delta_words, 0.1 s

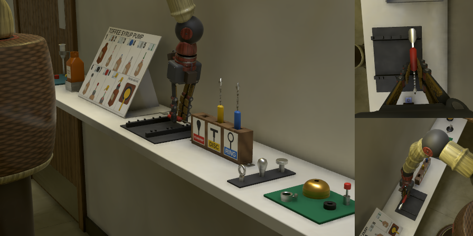R -1 437 1707, -12 97 21, 85 -1 52, 19. Camera 482, 0 25 97, 100 1 0

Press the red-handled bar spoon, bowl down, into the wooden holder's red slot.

R up 26 near 3 tipnear 4 ccw 5 tipright 4 close 19
